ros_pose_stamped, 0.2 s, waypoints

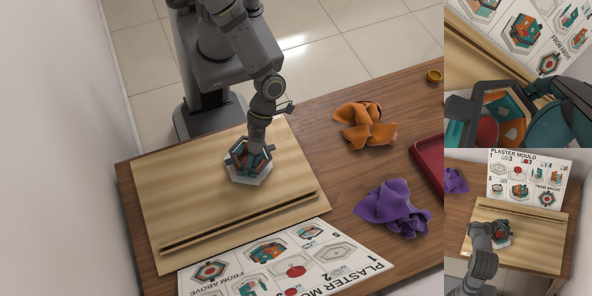R 447 -36 91, -5 -15 -99, 88 -48 2, 81, tips 13 -20 98, 18 97 100, 3 97 101. Base. Camera 729 -212 870, -39 12 -91, 32 95 -1
pose: {position: {x: 0.4469, y: -0.0359, z: 0.0912}, orientation: {x: 0.857, y: 0.509, z: -0.060, w: 0.049}}
gripper: {position: 0.0806}
thumb: {thumb_x: 0.0134, thumb_y: -0.0201, thumb_z: 0.0980}
index: {index_x: 0.0180, index_y: 0.0975, index_z: 0.0995}
middle: {middle_x: 0.0034, middle_y: 0.0972, middle_z: 0.1013}
base: {forward: 0.0000, left: 0.0000, turn_left: 0.000}

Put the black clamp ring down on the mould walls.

pose: {position: {x: 0.4468, y: -0.0369, z: 0.0880}, orientation: {x: 0.857, y: 0.509, z: -0.060, w: 0.049}}
gripper: {position: 0.0804}
thumb: {thumb_x: 0.0117, thumb_y: -0.0170, thumb_z: 0.0989}
index: {index_x: 0.0178, index_y: 0.0892, index_z: 0.1024}
middle: {middle_x: 0.0034, middle_y: 0.0913, middle_z: 0.1027}
base: {forward: 0.0002, left: 0.0000, turn_left: 0.000}
